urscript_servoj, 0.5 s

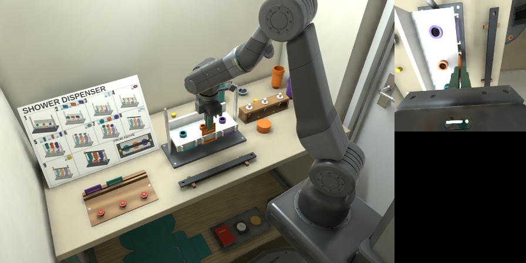R joints -23 34 94 0 52 -60, 502 118 137, 0 0 -100, -99 12 0, 3. Torso joints 511. Base. Camera -230 614 907, 63 -39 -67, -54 -84 -3
servoj([-0.4020, 0.6013, 1.6432, 0.0021, 0.8995, -1.0547])
rq_move(248)
set_torso([0.511])
set_base([0.000, 0.000, 0.0000])

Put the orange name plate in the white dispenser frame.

servoj([-0.4016, 0.6154, 1.6520, 0.0022, 0.8763, -1.0551])
rq_move(255)
set_base([0.000, 0.000, 0.0001])
